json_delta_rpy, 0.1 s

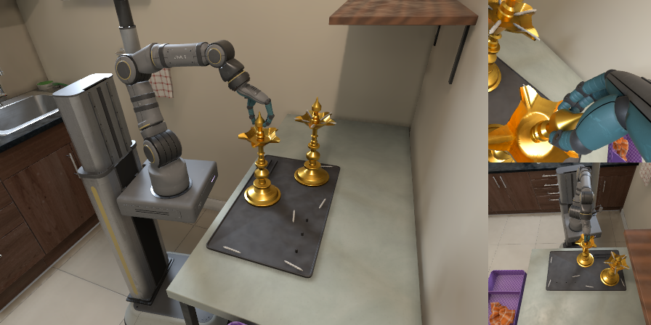R 392 -1 278, 0 1 -100, 96 -27 0, 22, tips 11 22 105, 20 55 105, 6 57 105. Base. Camera 543 -799 660, -21 81 -54, 98 21 -6

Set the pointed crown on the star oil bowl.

{"arm": {"rotation": {"roll": 0.0, "pitch": -0.1, "yaw": -12.0}, "grip": 0.09}}
